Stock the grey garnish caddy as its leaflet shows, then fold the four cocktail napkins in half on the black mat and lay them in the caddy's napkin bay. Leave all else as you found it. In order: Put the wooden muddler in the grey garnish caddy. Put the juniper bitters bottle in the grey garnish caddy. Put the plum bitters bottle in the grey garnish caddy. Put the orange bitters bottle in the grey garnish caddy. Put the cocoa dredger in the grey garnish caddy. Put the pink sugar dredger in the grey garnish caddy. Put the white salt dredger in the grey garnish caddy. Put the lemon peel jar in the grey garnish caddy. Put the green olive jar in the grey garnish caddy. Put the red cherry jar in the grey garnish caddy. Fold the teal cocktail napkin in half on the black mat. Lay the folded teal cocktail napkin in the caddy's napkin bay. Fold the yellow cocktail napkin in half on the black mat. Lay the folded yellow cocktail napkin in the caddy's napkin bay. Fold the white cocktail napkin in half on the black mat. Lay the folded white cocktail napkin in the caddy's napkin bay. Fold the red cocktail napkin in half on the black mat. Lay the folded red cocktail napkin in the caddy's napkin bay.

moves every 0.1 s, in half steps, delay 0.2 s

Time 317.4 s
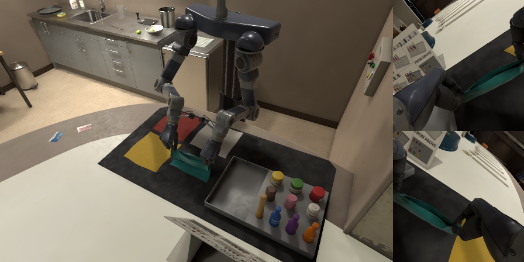C543 R466728461510599493453499412000t515534624i518547624m506545563r490543556l478542551e444695560 L505728439489599504550502586000t515468624i517453624m506455563r490457556l478458551e563711518

R512524523 L512524523
R510524522 L512524523
R510524522 L512524523
R512524521e507510520 L512524523
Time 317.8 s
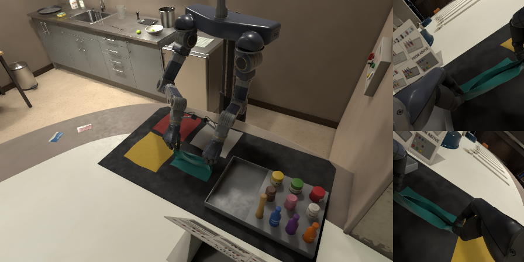C543 R468733466510599493453499412000t515534624i518547624m506545563r490543556l478542551e447699565 L508733444489599504550502586000t516468624i517453624m506455563r490457556l478458551e550709533

R512524521 L512524521
R510524520 L512524521
R510524520 L510524520
R511522518 L509522518
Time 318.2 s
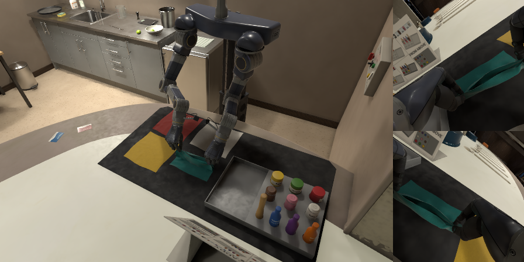C543 R471739470510599493453499412000t515534624i518547624m506545563r490543556l478542551e449701570 L510739448489599504550502586000t515468624i517453624m506455563r490457556l478458551e543705541

R509520516 L509520516e482488521
R508516514 L508516514
R506512511 L506512511
R506508509 L504510509
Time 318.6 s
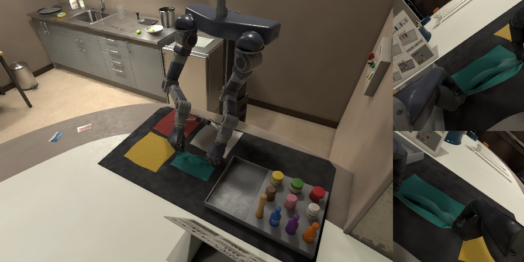C543 R472743473510599493453499412000t515534624i518547624m506545563r490543556l478542551e452703573 L512743451489599504550502587000t515468624i517453624m506455563r490457556l478458551e540703546

R504506509 L504506509
hold
L502500502
hold
